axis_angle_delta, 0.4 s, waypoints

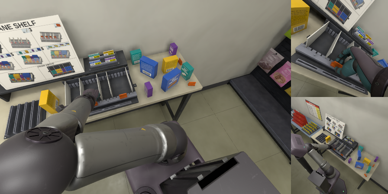R 452 210 38, 8 0 -100, 97 -21 7, 17, tips 15 31 124, 24 63 125, 6 62 125, -10 41 61, -21 40 56. Base. Camera 1 124 693, 45 -24 -86, -47 -88 0

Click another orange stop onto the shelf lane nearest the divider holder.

position: 0.2 -0.5 2.9; rotation: -0.09 0.06 -0.99 1.0; gripper: 1.7; thumb: 0.0 -0.1 0.0; index: -0.1 0.0 0.0; middle: 0.0 0.0 0.0; ring: 0.0 0.0 0.2; little: 0.0 0.1 0.1
base: 0.0 0.0 0.0
